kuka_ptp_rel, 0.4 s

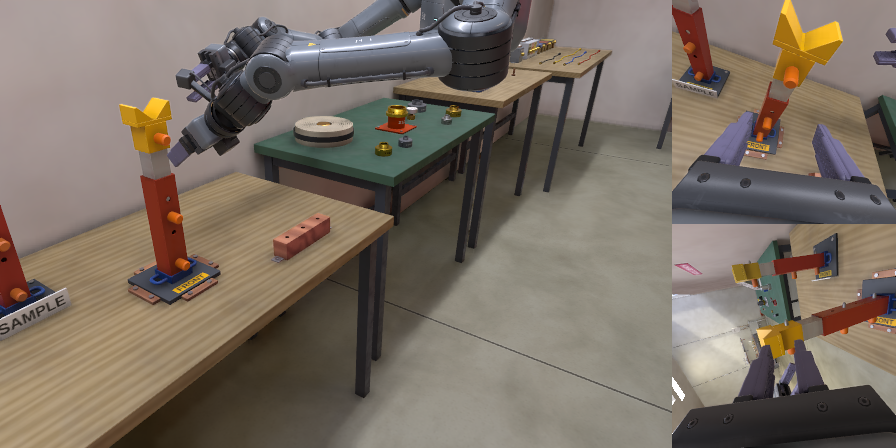R joints 52 13 -54 82 -30 -23 -36, 651 133 410, 57 73 -38, -23 -29 -93, 28. L joints 44 68 -50 89 -38 14 -109, 610 355 345, 58 -58 -57, -60 -78 18, 76. Torso joints 518. Base. Camera 391 1250 629, -5 -89 -45, -100 6 1

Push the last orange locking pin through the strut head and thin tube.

R: PTP_REL {A1 -1.48, A2 2.46, A3 0.39, A4 4.79, A5 -0.79, A6 -1.58, A7 1.18}
R: GRIP(89.5)
L: PTP_REL {A1 -0.32, A2 0.43, A3 0.05, A4 0.41, A5 0.27, A6 0.06, A7 0.12}
L: GRIP(94.0)
